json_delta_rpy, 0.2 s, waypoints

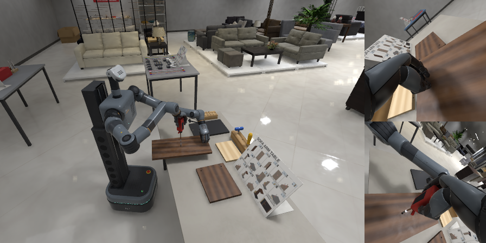R 515 -57 1012, 1 -1 -100, 42 91 0, 35, tips 17 23 123, 26 75 124, 6 75 125, -15 69 121. L 697 -3 817, 5 -11 -99, -43 90 -12, 11, tips 17 -33 124, 25 -60 125, 6 -61 125, -14 -60 121. Base. Camera 656 -1193 1799, -9 83 -56, 100 10 -1

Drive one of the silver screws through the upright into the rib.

{"right": {"position": {"x": 0.1, "y": -1.1, "z": -4.2}, "rotation": {"roll": 0.0, "pitch": -0.1, "yaw": 0.0}, "grip": 0.21, "thumb": {"thumb_x": 7.4, "thumb_y": 45.0, "thumb_z": -21.1}, "index": {"index_x": -2.0, "index_y": -29.1, "index_z": -9.4}, "middle": {"middle_x": 0.0, "middle_y": -20.3, "middle_z": -7.8}, "ring": {"ring_x": -1.0, "ring_y": -0.5, "ring_z": -0.3}}, "left": {"position": {"x": 1.0, "y": -1.2, "z": -3.2}, "rotation": {"roll": 0.1, "pitch": -0.1, "yaw": 0.1}, "thumb": {"thumb_x": 0.3, "thumb_y": 0.0, "thumb_z": -0.2}, "index": {"index_x": -0.1, "index_y": -0.2, "index_z": 0.1}, "middle": {"middle_x": 0.0, "middle_y": 0.1, "middle_z": -0.1}, "ring": {"ring_x": -0.3, "ring_y": 0.0, "ring_z": 0.0}}, "base": {"forward": -0.1, "left": 0.0, "turn_left": 0.0}}
